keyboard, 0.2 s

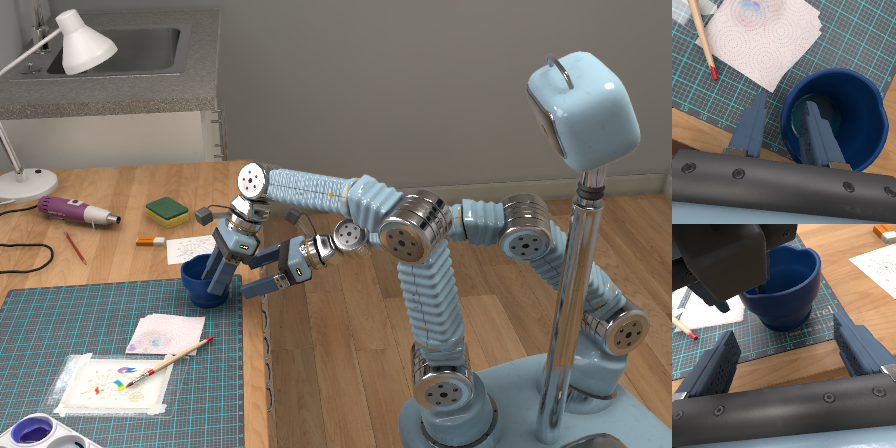R -173 847 1265, -92 39 0, 0 0 100, 94. L -240 831 1221, -46 87 -19, -39 0 92, 36. Camera 902, 0 50 87, 100 0 0

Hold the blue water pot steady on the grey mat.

R> a23 f14 L> a3 r19 s12 i3 q3 l4
